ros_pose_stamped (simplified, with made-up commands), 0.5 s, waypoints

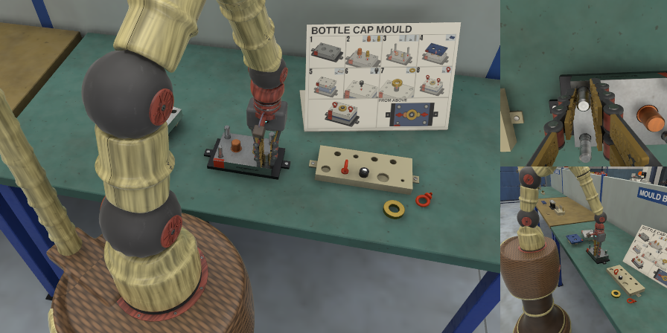R 476 62 923, -1 0 -100, -41 91 0, 18. Base. Camera -203 -402 1807, 53 40 -75, 59 -81 -2
pose: {position: {x: 0.4759, y: 0.0621, z: 0.9227}, orientation: {x: 0.208, y: -0.978, z: 0.001, w: 0.003}}
gripper: {position: 0.0184}
base: {forward: 0.0000, left: 0.0000, turn_left: 0.000}

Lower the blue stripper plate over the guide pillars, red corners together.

pose: {position: {x: 0.4756, y: 0.0624, z: 0.9247}, orientation: {x: 0.206, y: -0.979, z: -0.001, w: 0.004}}
gripper: {position: 0.0824}
base: {forward: 0.0006, left: -0.0002, turn_left: 0.000}
